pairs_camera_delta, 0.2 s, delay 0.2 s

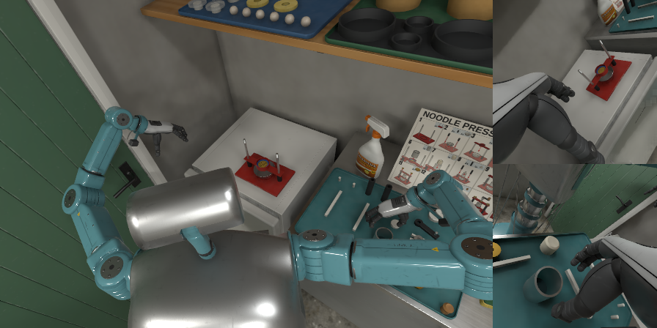R 456 195 914, 15 64 76, -98 0 20, 70, tips 15 4 124, 24 89 125, 6 90 125. L -283 -68 1058, 16 64 76, -83 50 -25, 96, tips 15 12 123, 21 -106 124, 4 -106 125. Base. Camera 986, -15 -64 -76

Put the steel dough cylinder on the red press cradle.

R: position x=+0 y=+18 z=+0 index index_x=+0 index_y=+0 index_z=+0 middle middle_x=+0 middle_y=+0 middle_z=+0 | L: position x=+0 y=+0 z=+0 | base forward=+0 left=+0 turn_left=+0.0
